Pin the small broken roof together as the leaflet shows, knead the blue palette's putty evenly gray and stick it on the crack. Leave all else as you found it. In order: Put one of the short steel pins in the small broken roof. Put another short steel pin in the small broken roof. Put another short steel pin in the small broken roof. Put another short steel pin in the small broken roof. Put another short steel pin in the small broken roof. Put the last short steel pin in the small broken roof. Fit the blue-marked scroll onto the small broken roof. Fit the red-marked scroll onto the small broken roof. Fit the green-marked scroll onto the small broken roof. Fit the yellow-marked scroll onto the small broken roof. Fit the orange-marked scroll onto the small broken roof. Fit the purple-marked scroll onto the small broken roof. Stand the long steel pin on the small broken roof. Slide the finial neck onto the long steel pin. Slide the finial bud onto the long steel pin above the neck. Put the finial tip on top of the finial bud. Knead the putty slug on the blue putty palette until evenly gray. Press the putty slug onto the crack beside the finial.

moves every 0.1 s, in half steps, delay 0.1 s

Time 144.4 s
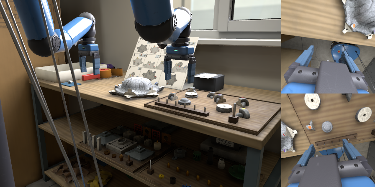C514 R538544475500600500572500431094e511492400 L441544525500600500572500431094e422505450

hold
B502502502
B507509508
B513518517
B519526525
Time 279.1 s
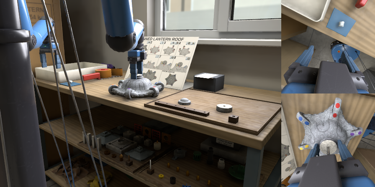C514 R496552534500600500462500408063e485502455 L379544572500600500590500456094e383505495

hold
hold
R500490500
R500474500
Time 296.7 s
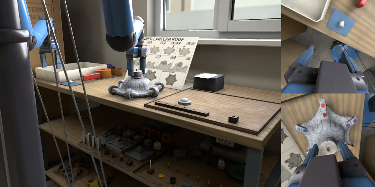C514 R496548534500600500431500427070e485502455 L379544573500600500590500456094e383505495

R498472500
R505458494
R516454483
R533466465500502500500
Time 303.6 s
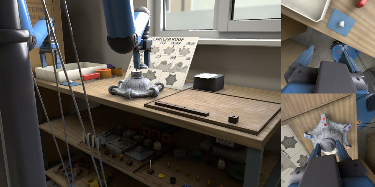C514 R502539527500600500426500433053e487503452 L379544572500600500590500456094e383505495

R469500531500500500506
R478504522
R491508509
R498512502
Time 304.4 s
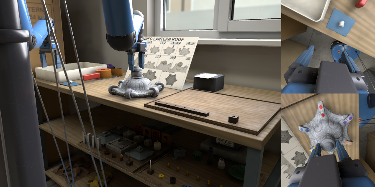C514 R496542534500600500426500433052e485501457 L379544572500600500590500456094e383505495

hold
hold
R500508500500500500516
hold
hold
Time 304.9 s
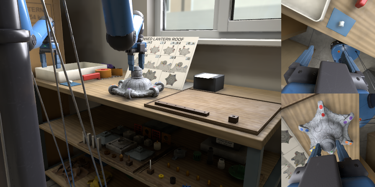C514 R496542534500600500426500433052e485501457 L379544572500600500590500456094e383505495

hold
hold
hold
hold
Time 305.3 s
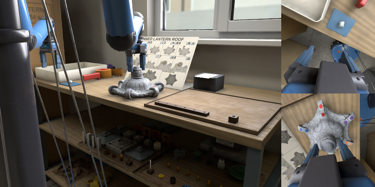C514 R496543534500600500426500433068e485502456 L379544573500600500590500456094e383505495

R500498498
hold
hold
R500484500 L509502507500498500495
R500464500 L521506516500494500480
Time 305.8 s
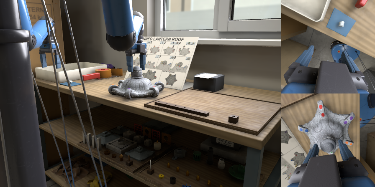C514 R496543534500600500426500433068e485502456 L379544572500600500590500456094e383505495

R502450498506500501500 L537516531500490500500
R507446491510500499500 L550530545500488500462
R519468464508500497500 L560536551500486500500
R534494435508500497500 L564540552500484500483
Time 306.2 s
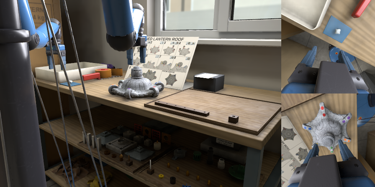C514 R497532532501600506426504433068e485503453 L388549580500600499593500464060e386502503

R544510415 L551544539502486500500
R548512408502500498500 L532546523502492500500
R547512404 L513540509
R547514404496500498500 L502530504
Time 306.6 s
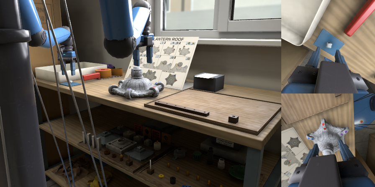C514 R506534516502600509426508433068e485506439 L398558588499600499596501471050e388499509

R546514406 L498518500
R546514406496500500500
R546514406494500499500
R546514406492500499500
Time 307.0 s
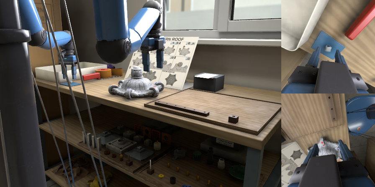C514 R516537495503600507426507433068e481508424 L398563588500600500596500472050e388499509

R547514404492500501500
R547514404492500503500
R547516404
R550516406494500501500
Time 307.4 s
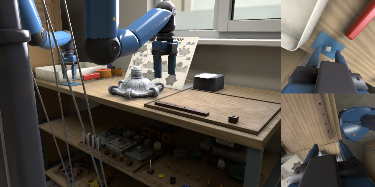C514 R527540471501600502426502433068e472507415 L398563588500600500596500471050e388499509

R566514415
R579514421498500500503
R580514415
R573514406
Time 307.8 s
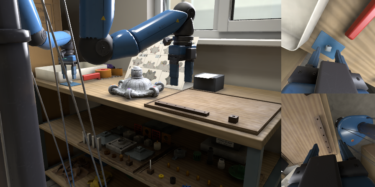C514 R539543454500600501426500432068e472507418 L398563588500600500596500471050e388499509

R555514398
R533514395
R521512395
R517512401
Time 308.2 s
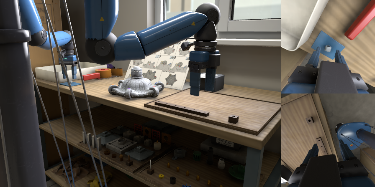C514 R551546429500600501426501433071e475508423 L398563588500600500596500471050e388499509

R524512410
R535512419
R533510439
R524506460
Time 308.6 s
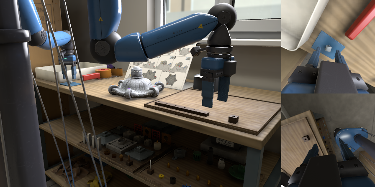C514 R556548412500600501426501432071e479508423 L398563588500600500596500471050e388499509

R512502479
hold
hold
hold
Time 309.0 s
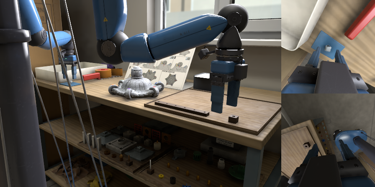C514 R559549406500600500426500432071e482508422 L398562588500600500596500471050e388499509

L500514502500498498496
L500528502500498498460
L498530500500500500460
L498524500500500500460
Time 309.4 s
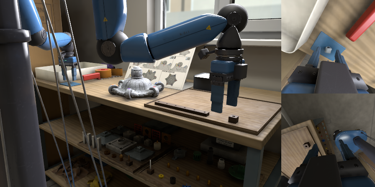C514 R559549406500600500426500433071e482508422 L398566589500600500596500472050e388499509

L500512500500500500462
hold
hold
R500500500
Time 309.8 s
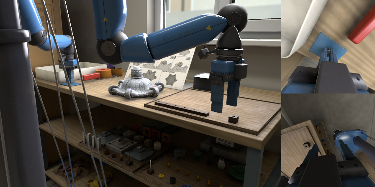C514 R559549406500600500426500433071e482508422 L398569589500600500596500472011e388499510

hold
L500504500500500500540
L500502500500500500540
L500502498500498500540
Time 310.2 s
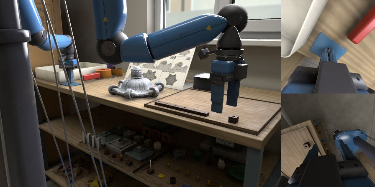C514 R559549406500600500426500433071e482508422 L398568589500600500596500472008e388499510

L500502498500480500540
L500504500500456500540
L500502500500426500532
L500498500500402500500
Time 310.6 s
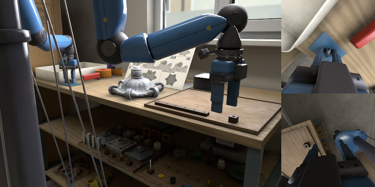C514 R559549406500600500426500433071e482508422 L398569589500600500600500496039e388499510

L500498500500392500500
L500500500500390500463
L500500500500390500500
L500500500500396500500
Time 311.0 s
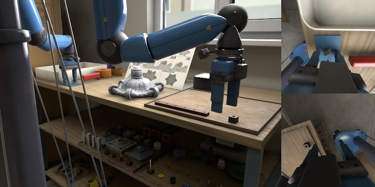C514 R559549406500600500426500433071e482508422 L398569589500600500571500571050e388499510

L500502500500426498500
L500500500500458498500
L498500498500480500500
hold
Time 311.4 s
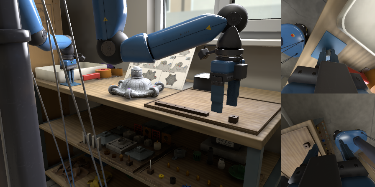C514 R559549406500600500426500433071e482508422 L398569589500600500529500596016e388499510

L500502500
L500502500500502500511
L500500500
L500498500
L500496500
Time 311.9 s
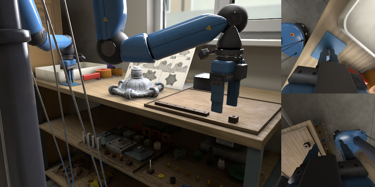C514 R559549406500600500426500433071e482508422 L397569589500600500528500596014e388499510

L500494500
L500484500
L500472500500500500474
L500462500
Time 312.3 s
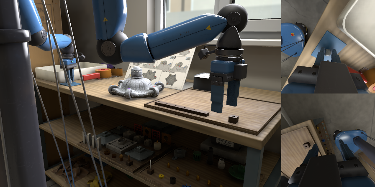C514 R559549406500600500426500433071e482508422 L398567589500600500528500596026e388499509

L500460498
L500476498
L500494500
L500512502
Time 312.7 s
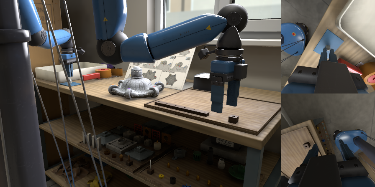C514 R559549406500600500426500433071e482508422 L398560588500600500528500596004e388499509

L500526502
L500536500
L500538500
L500540498
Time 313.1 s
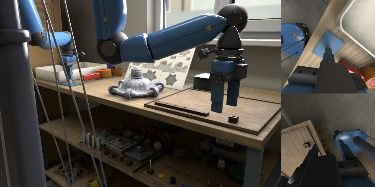C514 R559549406500600500426500433071e482508422 L398564589500600500528500596000e388499510

L498544496
L499540494
L499532492496500500530
L499516492
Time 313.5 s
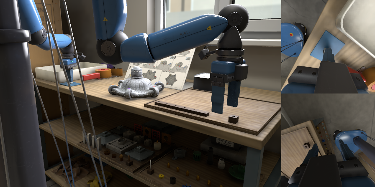C514 R559550406500600501426500433071e482508422 L398567590500600502528498596000e388498511

L499498494496506500540
L498486496498534500540
L498478496500566500531
L500480496500590500500
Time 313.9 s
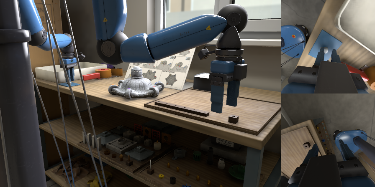C514 R559549407500600500426500433071e482508422 L398566589500600500539500592033e388499510

L500488498500606500500
L500494500500612500500
L500498502500612500500
L500502500500608500500
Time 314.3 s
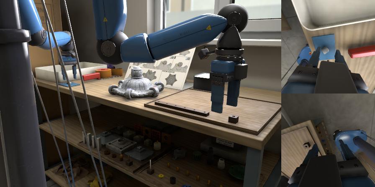C514 R559549406500600500426500433071e482508422 L398563588500600500596500529050e388499509

L500500500500598500500
L500500498500560500500
hold
L500500500
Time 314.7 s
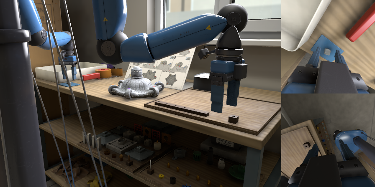C514 R559549406500600500426500433071e482508422 L398563589500600500596499472050e388499509

hold
L500500500500508500500
L498500496502544500500
L497498492502584500500
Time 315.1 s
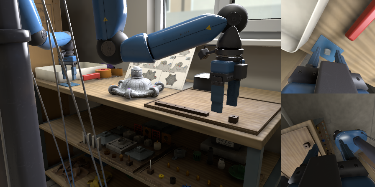C514 R559549406500600500426500433071e482508422 L398563589500600500595500470050e388499510

L497498492500600502500
L497500494500604502500
L499500492500604500500
L499502492500598500497
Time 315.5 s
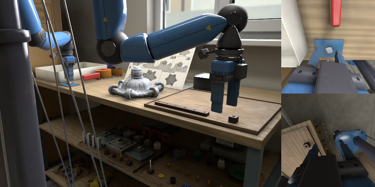C514 R559549406500600500426500433071e482508422 L397563587500600500552500415050e388500508

L499514494500574500500
L498524496500544500460
L498524498500520500460
L500520500500506500460
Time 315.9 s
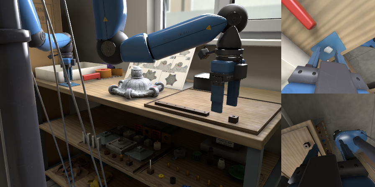C514 R559549406500600500426500433071e482508422 L397566586500600500499500400050e388500506

L500510500500500500464
L500504500
hold
hold
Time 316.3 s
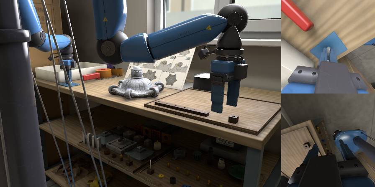C514 R559549406500600500426500433071e482508422 L397568586500600500496500400009e388500507

hold
L500508500500500500540
L500506498500500500540
L500506498500496500540
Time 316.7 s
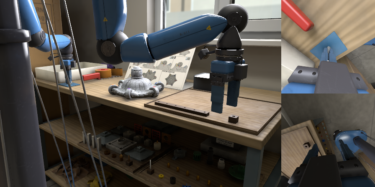C514 R559550406500600500426500433071e482508422 L397568586500600501496501400006e388500507

L500506500500478500535
L500500502500456500500
L500498500500426500500
L500498498500402500500
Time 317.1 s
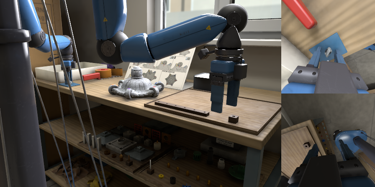C514 R559549406500600500426500433071e482508422 L397569586500600500513500401046e388500507

L500498498500392500500
L500500500500390500461
L500502502500390500500
L500502502500396498500
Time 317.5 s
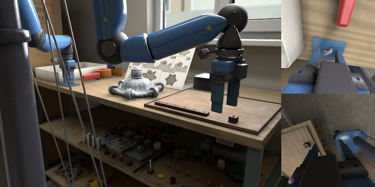C514 R559549406500600500426500433071e482508422 L397569586500600500580501440050e388500506

L500500500500424498500
L498500498500456500500
L500500498500482500500
hold
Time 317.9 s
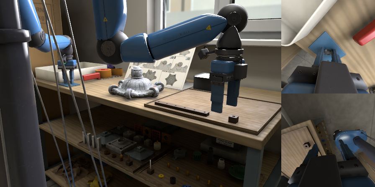C514 R559549406500600500426500433071e482508422 L397569586500600500600500494023e388500507

hold
L498500500500500500510
hold
L500498500
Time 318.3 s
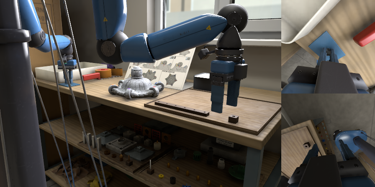C514 R559549406500600500426500433071e482508422 L397569586500600500600500496015e388500506

L500496500
L500494500
L500484500
L500472500500500500474
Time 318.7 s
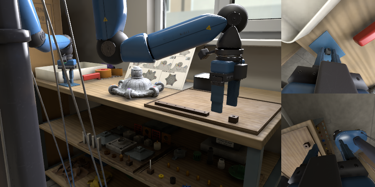C514 R559549406500600500426500433071e482508422 L397568586500600500600500496026e388501506

L500462500
L500460500
L500476500
hold
